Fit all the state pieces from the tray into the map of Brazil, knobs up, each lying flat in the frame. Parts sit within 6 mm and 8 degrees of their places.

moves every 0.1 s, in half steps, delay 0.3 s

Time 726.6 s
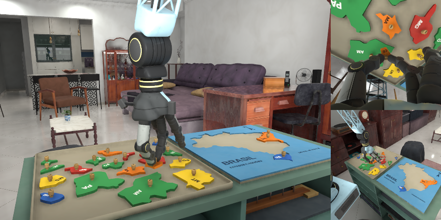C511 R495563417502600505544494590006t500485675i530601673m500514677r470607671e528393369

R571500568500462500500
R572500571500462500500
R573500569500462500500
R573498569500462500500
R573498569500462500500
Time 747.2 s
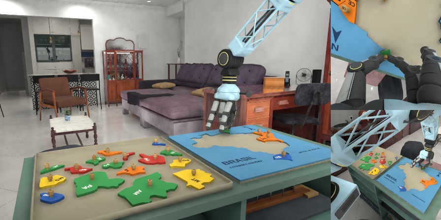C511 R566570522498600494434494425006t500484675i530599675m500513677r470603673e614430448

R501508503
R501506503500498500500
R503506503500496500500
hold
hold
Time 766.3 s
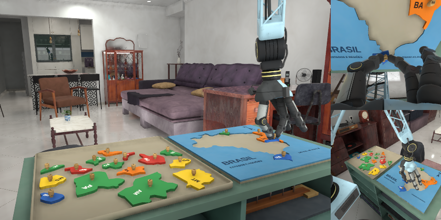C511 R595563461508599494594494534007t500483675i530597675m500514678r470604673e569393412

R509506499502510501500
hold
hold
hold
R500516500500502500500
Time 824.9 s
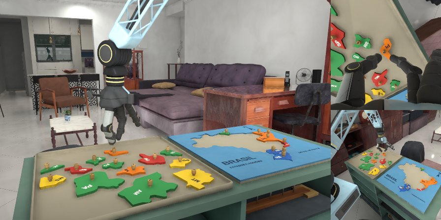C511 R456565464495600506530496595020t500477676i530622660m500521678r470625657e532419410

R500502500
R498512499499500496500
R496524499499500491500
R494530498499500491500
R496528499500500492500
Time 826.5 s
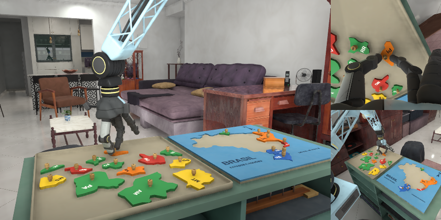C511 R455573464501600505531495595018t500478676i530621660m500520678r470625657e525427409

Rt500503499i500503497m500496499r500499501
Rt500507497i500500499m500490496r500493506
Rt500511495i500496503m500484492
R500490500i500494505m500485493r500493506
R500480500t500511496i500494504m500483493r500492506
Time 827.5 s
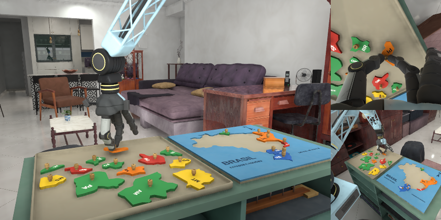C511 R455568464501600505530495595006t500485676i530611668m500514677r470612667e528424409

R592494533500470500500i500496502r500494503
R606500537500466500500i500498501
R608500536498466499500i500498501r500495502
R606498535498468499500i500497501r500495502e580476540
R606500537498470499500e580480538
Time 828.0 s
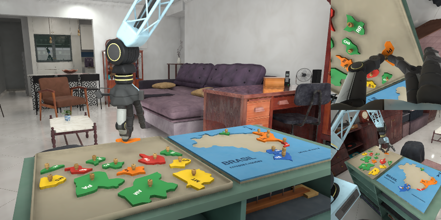C511 R469563468500600506514494599006t500485676i530606672m500514677r470603672e537416412

R606500537500468500500i500497502r500496502e582482534
R606498535500468500500i500495502e582484532
R608498536499468497500e583486530
R606500537498468499500i500498501
R606500537498468499500i500497501
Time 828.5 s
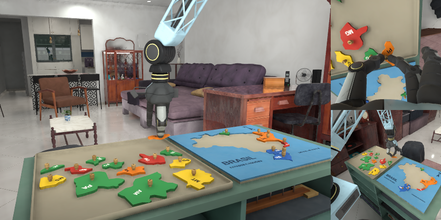C511 R497563478498600505483495598006t500485676i530601674m500514677r470596675e559410422

R606500535500468500500
R604500535500468500500
R606500535500468500500
R606500537498468499500e595504519
R608500536498468499500e595508517
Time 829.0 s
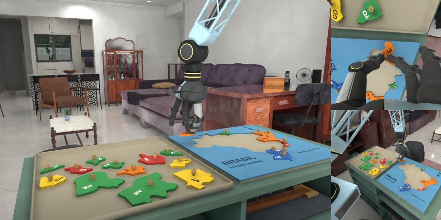C511 R529563489497600504451495587006t500485676i530594676m500514677r470594677e586407430

R606500535500468500500e593510512
R604498537500468500500e591510510
R606498537500468500500e589514509
R606500537500468500500e589516505
R606502535500468500500e587522504
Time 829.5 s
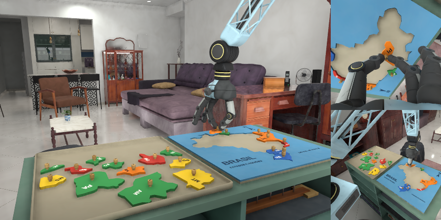C511 R555563497496600503429495570006t500485676i530594676m500514677r470594677e606408434

R604502535500468500500e584524501
R594508534500470500500e575526502
R580512527501470498500e564528503
R557512520501476498500e545524504
R538510512500482500500e529518503
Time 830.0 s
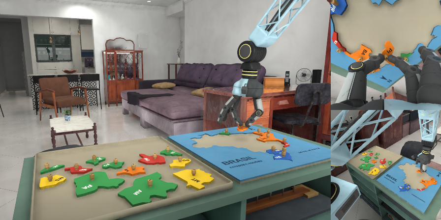C511 R583563507495600501411495546006t500485676i530594676m500514677r470594677e630413435

R517506507500490500500
hold
R498500499
hold
R500502500
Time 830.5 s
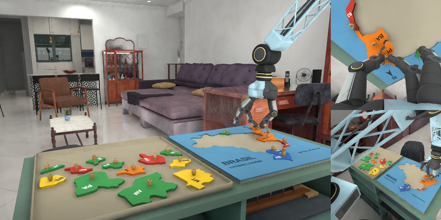C511 R597566512495600500404495527006t500485676i530594676m500514677r470594677e641419436

R501516498500504500500
R503530499500508500500
R503532499
R502522501
R501512498
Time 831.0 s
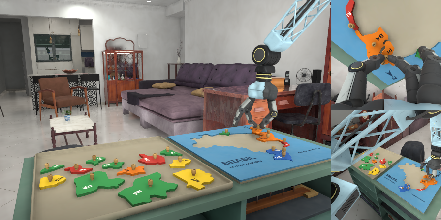C511 R597567512495600500404495528006t500485676i530594676m500514677r470594677e641419437

R501508498
R503506499
hold
hold
R501504498
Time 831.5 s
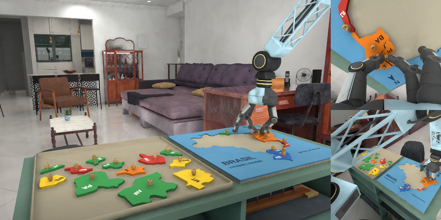C511 R598572512495600500405495531006t500485676i530594676m500514677r470594677e640422438

hold
hold
R499498497
R499492497
R501488498
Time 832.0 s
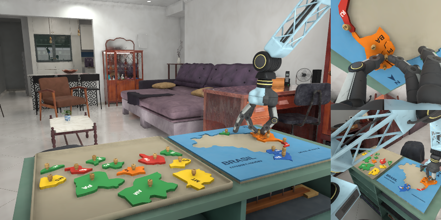C511 R598573512495600501405495531006t500485676i530594676m500514677r470594677e640422438

R502484501
hold
R500496500
hold
hold
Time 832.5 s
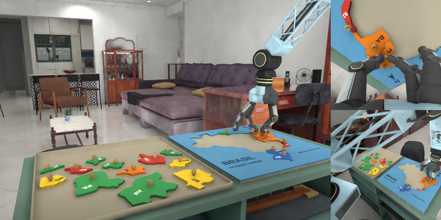C511 R598570511495600500405495531006t500485676i530594676m500514677r470594677e640420437

R497500501501500496500
R496504501500500494500
R496510501
R500514500499500497500
R503510499
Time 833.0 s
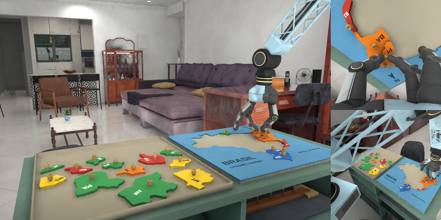C511 R598570512497600500405497531006t500485676i530594676m500514677r470594677e638420438

R501506498
R501504498
R503506499
hold
hold
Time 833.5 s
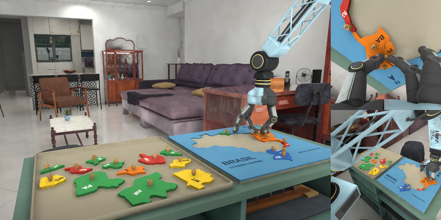C511 R598572512498600500405498531006t500485676i530594676m500514677r470594677e637421439

hold
hold
R500502500
R504502501
R506502502
R502502501
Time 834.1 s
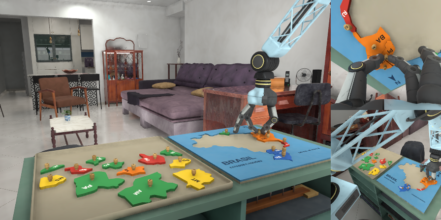C511 R598573512498600500405498531006t500484676i530594676m500514677r470594677e637421439

R499504497
R497502497
hold
R498500499
hold
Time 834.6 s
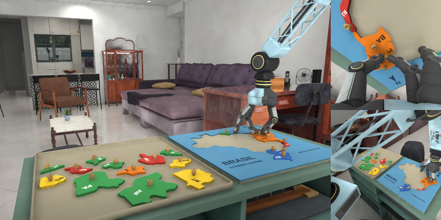C511 R598573511498600500405498531006t500485676i530594676m500514677r470594677e637422439

hold
Rt500509496m500488495
Rt500503499m500496499
Rt500499500m500501500
hold
Rt500499500
Rt500499500m500501500
Rt500497500m500503500
Rt500493500i500510495m500506500r500510495
Rt500494500i500519489m500505500r500517491
Ri500520489m500502500r500517490
R500498500t500499499i500519487r500516489
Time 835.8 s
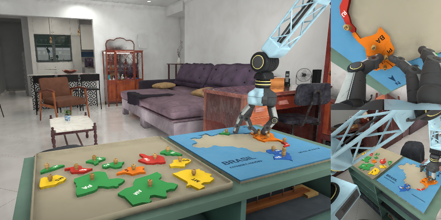C511 R598573511498600500405498531015t500480676i530596676m500519678r470596676e637422439

R501484498i500513491r500514489
R499470497500498500500i500508493r500511491
R491462495500492500500i500505496r500507494e509480486
R480464490500484500500r500504497
R455472477500474500500
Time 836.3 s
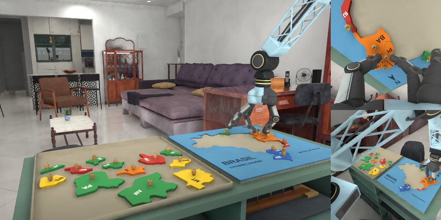C511 R598570511498600500405498530020t500477675i530622659m500521678r470620660e637420438

R427480465500468500500
R409490455500468500500
R402498451499468502500e463492503
R398500449499466502500e461496505
R400500450500466500500e456498507
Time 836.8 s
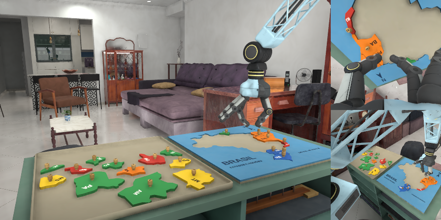C511 R586563506498600500401498510020t500477675i530624657m500521678r470625657e635415435

R399500448500468500500
R401500448500468500500
R401500448497466501500
R398500449497466501500
R400502450499468502500e451510510
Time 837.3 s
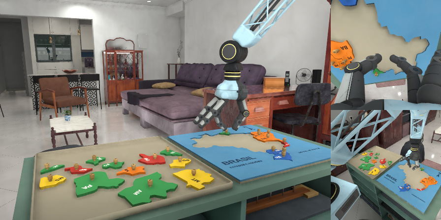C511 R557563490498600500403498476020t500477675i530624657m500521678r470625657e620413437

R398500449499468502500e451512510
R398500449500468500500e447514509
R398500449500466500500
R399500448499466502500
R400500450499468502500
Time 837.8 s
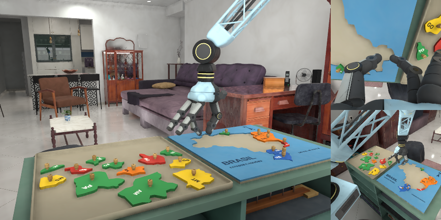C511 R532563478498600498413497450020t500477675i530624657m500521678r470625657e609415439

R400500450499468502500
R398500449499466502500e439526506
R399500448500466500500e439530506
R400500450500468500500e434530503
R400502450499468502500
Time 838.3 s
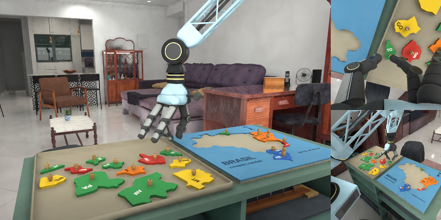C511 R505564465498600497433496426020t500477675i530624657m500521678r470625657e592419440

R398498449499468502500
R401500448499466502500
R399500448499466502500e428538494
R398500449500468500500e427542492
R398500449500468500500
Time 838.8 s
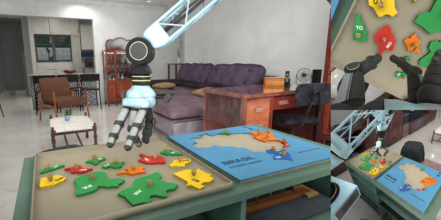C511 R478564451499600496459496409020t500477675i530624657m500521678r470625657e574427440

R399504448499466502500
R402508451499466502500
R411512456499468502500
R422514461500470500500e439546479
R444514472502476501500e456540486
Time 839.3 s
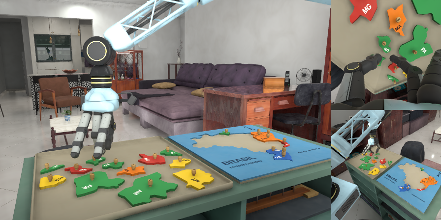C511 R451564437500600495489495401020t500477675i530624657m500521678r470625657e554438437

R466510483501482503500e473524492
R485504493499490502500
hold
hold
R500500500
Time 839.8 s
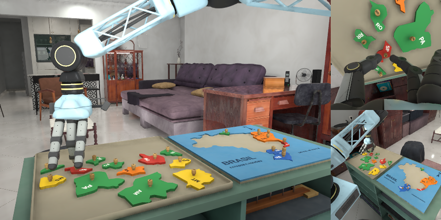C511 R435567429501600495512495401020t500477675i530624657m500521678r470625657e539448432

R500502500
R498512499
R498524499
R498526499
R500520500
R502510501
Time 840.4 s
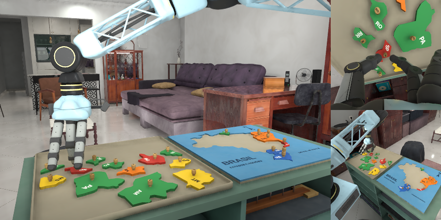C511 R434569429501600494512494401020t500477675i530624657m500521678r470625657e538451432

hold
hold
R500500500
Rm500499500
Rt500504500m500496500
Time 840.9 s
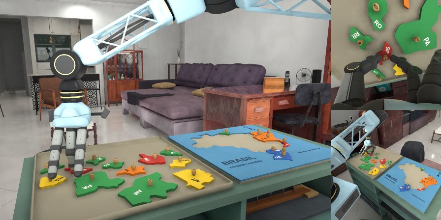C511 R434573429501600495512494401020t500477675i530624657m500521678r470625657e537452432

hold
Rm500496500
Rt500504500m500496500
Rm500496500
Rt500504500
Rt500501500m500498499
Rt500504498i500498502m500492496r500496503
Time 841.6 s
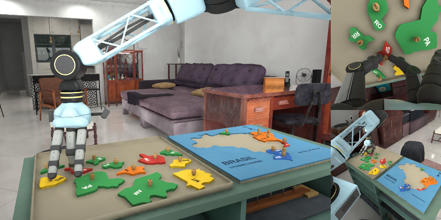C511 R434573429501600495512494401011t500481675i530624657m500515678r470625657e537452432

Rt500508497i500494505m500485494r500493506
R500498500t500510496i500491508m500484493r500493506
R500484500i500492507r500492506
R502468501t500510496i500492506m500485494r500492506
R508458502500506500500i500492505r500492506
R517456505500516500500r500492505
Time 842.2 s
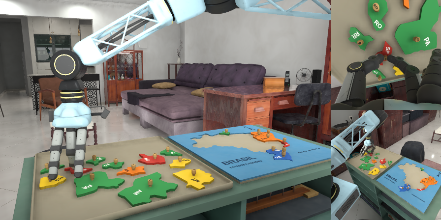C511 R434573429501600495512494401006t500483675i530618663m500513677r470618663e537451432

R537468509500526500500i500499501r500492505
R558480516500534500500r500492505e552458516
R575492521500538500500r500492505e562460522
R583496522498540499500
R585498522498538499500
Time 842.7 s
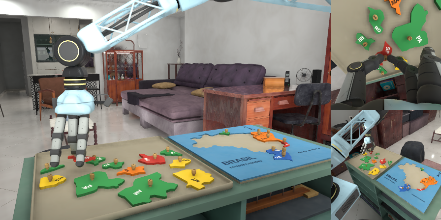C511 R440563431500600495498495400006t500483675i530605673m500513677r470606671e545441433

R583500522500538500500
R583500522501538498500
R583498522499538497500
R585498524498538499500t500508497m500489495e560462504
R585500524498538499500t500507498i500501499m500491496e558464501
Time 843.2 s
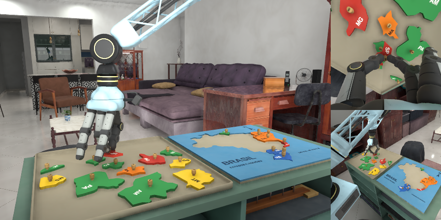C511 R460563436498600495466495406006t500483675i530607671m500513677r470599675e558431436

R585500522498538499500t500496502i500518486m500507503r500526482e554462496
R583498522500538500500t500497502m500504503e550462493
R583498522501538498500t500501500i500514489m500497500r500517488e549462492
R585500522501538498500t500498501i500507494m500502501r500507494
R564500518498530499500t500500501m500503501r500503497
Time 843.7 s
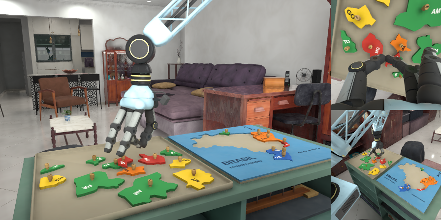C511 R482563442496600496435494424000t500487674i530608670m500507675r470604672e573419436

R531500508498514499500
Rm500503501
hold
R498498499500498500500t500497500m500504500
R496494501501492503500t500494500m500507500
